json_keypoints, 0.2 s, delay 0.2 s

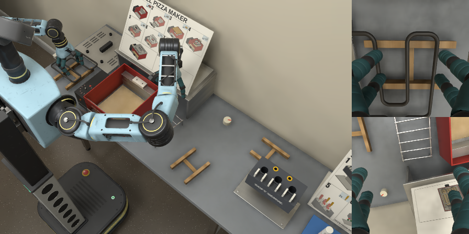R 458 -300 1152, 0 0 -100, 23 97 0, 110, tips 18 -63 131, 19 63 131, -19 63 131, -19 -63 131. L 362 253 943, 0 -21 -98, -100 1 0, 71, tips 18 44 131, 19 -43 131, -19 -43 131, -19 43 131. Base. Camera -169 -866 2237, 41 35 -84, 66 -76 1
{"right": {"points": [457.7, -300.0, 1272.0, 443.4, -363.5, 1152.0, 472.7, -237.0, 1151.9], "thumb": [18.2, -63.1, 131.2], "index": [18.6, 63.1, 131.1], "middle": [-18.6, 63.2, 131.3], "ring": [-18.6, -62.9, 131.1]}, "left": {"points": [361.7, 279.1, 1060.0, 316.2, 253.9, 942.8, 406.9, 253.0, 942.9], "thumb": [18.4, 43.6, 131.4], "index": [18.6, -43.3, 130.9], "middle": [-18.6, -43.1, 131.3], "ring": [-18.6, 43.1, 131.3]}, "base": [0.0, 0.0, 0.000]}

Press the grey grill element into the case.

{"right": {"points": [457.9, -300.2, 1271.9, 443.6, -363.6, 1151.9, 472.9, -237.2, 1151.9], "thumb": [18.3, -63.1, 131.2], "index": [18.6, 63.4, 131.3], "middle": [-18.6, 63.1, 131.5]}, "left": {"points": [384.8, 321.5, 1060.9, 339.0, 296.3, 943.7, 430.1, 295.4, 943.7], "thumb": [18.4, 43.7, 131.4], "index": [18.6, -43.6, 130.9], "middle": [-18.6, -43.6, 131.2], "ring": [-18.6, 43.0, 131.1]}, "base": [-0.1, -0.1, 0.000]}
